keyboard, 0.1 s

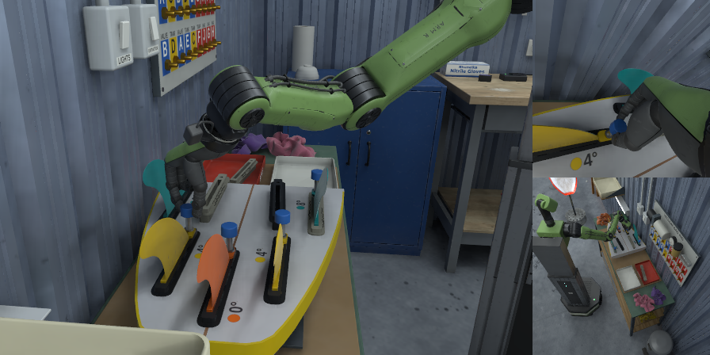R -124 328 703, -1 100 0, -74 -1 68, 10, tips 12 29 125, 17 64 126, 6 44 70, -10 42 62. Base. Camera 485, 0 36 93, 100 -1 0

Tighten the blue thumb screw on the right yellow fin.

> x10 thumb 1 0 -1
